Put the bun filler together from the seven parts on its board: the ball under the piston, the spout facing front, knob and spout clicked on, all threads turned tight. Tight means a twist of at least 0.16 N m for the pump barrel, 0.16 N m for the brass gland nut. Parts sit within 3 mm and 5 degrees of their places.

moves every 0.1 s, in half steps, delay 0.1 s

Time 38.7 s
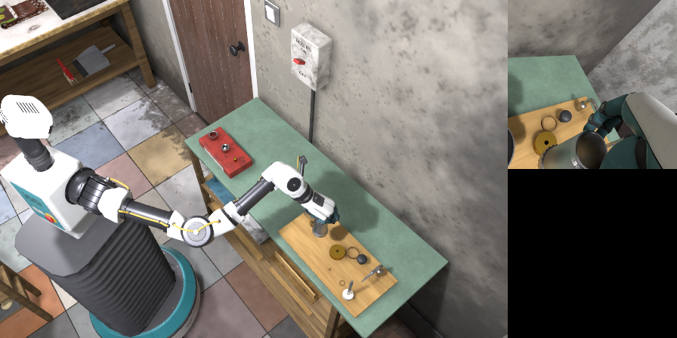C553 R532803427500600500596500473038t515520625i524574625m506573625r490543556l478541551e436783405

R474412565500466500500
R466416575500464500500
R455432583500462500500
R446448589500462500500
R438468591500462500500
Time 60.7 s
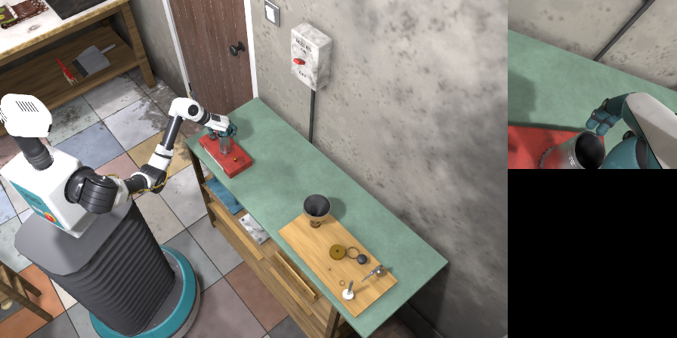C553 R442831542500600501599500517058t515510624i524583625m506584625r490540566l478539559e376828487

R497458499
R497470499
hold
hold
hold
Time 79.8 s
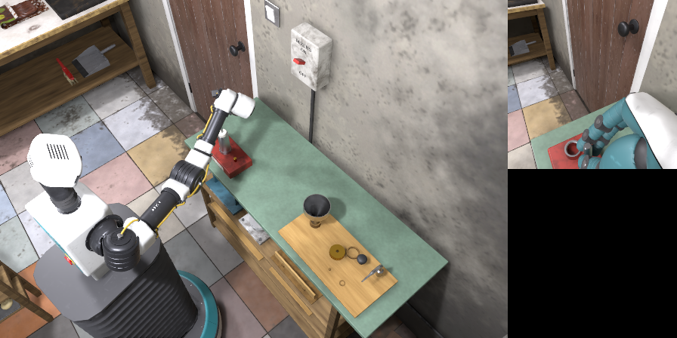C553 R443804543443582502513506599002t515537625i524552626m506556625r490543556l478542551e422786456

hold
hold
R497512499
R497530499
R497546499
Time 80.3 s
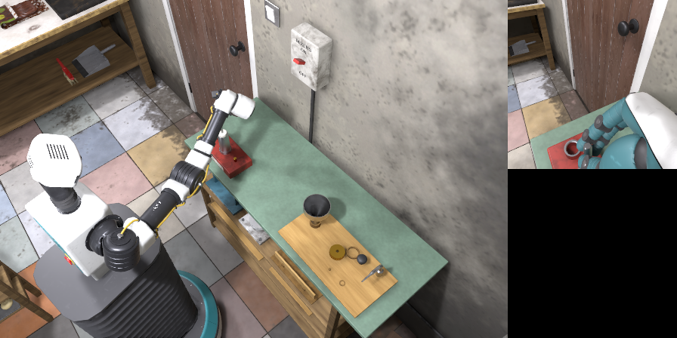C553 R443806543443582502513506599002t515537625i524552626m506556625r490543556l478542551e422786456

R497548499
R496550498t502511497i498493497m500496499
R496548498
R496544498
R497536499
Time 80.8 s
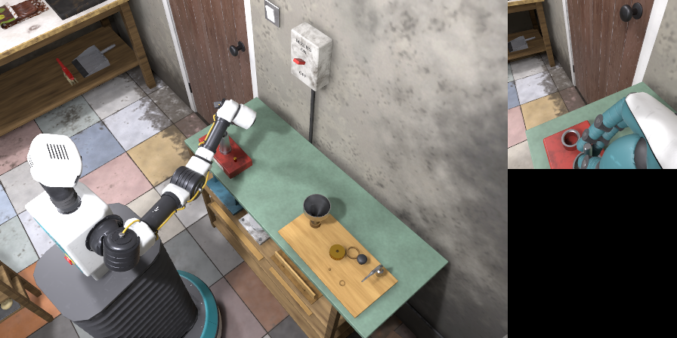C553 R443819543443582502513506599002t515537625i524552626m506556626r490543556l478542551e421792455

R497522499
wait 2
Rt501508497i498495498m500497498
Rt500503499i499498499m500499499
Rt500499500i500501500m500501500
Rt500497500i500503500m500503500
Rt500495500i500505500m500505500
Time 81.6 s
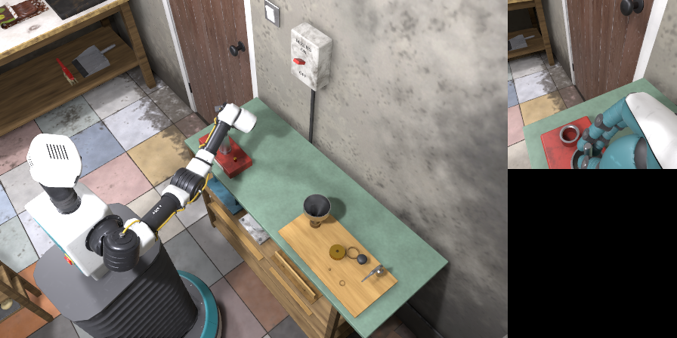C553 R443823543443582502513506599003t515536625i524553626m506556625r490543556l478542551e421794454

Rt500486499i500518499m500516500r500500503l501498503
Rt500489499m500512500r500499504l501497504
R495496499t500493500i500511500m500507500r500498507l500499504
Ri500502500r500499504l500499502
Rm501499500r500500504l500500502
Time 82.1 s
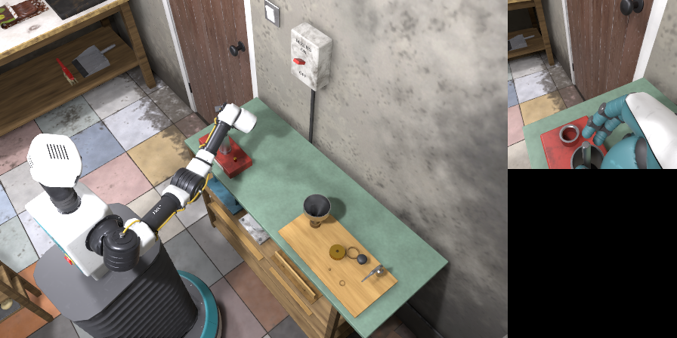C553 R443824543443582502513506599031t515524624i524570625m506570625r490541560l478540554e421794454

Rr500500502
Rt500501500r500500502l500500502
R499496498r500500502
R508488498r500500502l501500502
R517476497
R527464495r500499501
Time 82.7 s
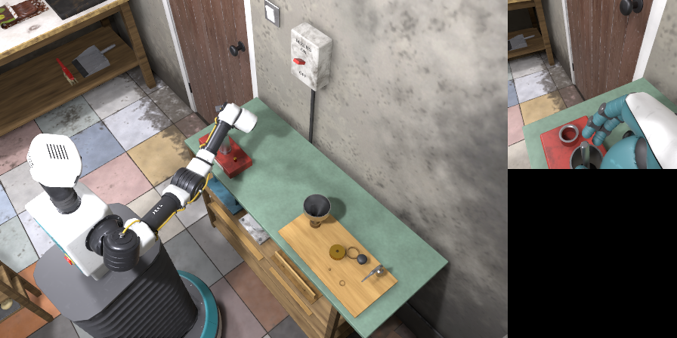C553 R444823542443582502513507599030t515524625i524569625m507569625r490541565l478540558e421793454

R529462494l500500501
R527466495
R521474497l500499501
R510482497
R501490497
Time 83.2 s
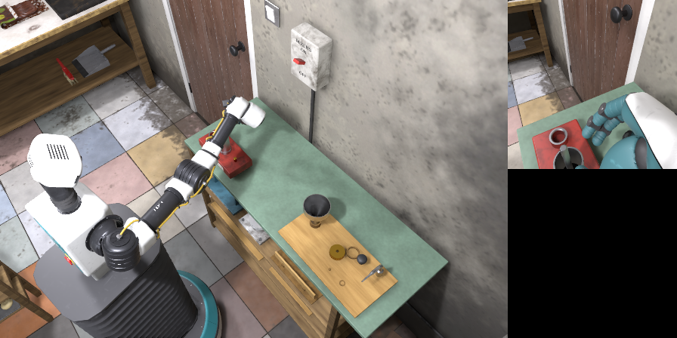C553 R451815542443582502513506599030t515524625i524569625m507569625r490540566l478539559e427782454

hold
hold
R516496483498506497500t500494500i500506500m500506500
R538498466497512495500t500482500i500518500m500518500
R562500444498520492500t500480500i500520500m500520500
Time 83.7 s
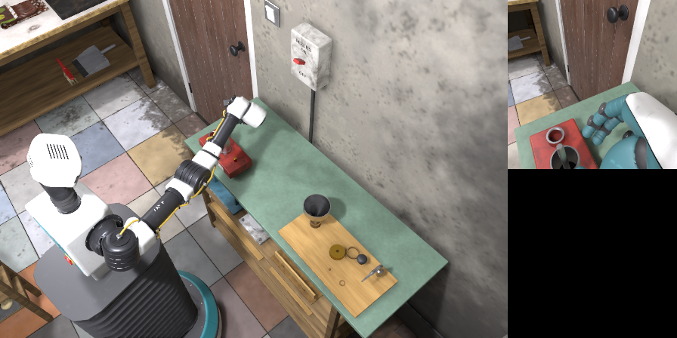C553 R454815540445583503515507599036t515522625i524572625m507572625r490540566l478539560e427782454

R573500435497524490500
R583500429494528490500
R581500430495526491500
R581500430495526491500
R581500433494526490500
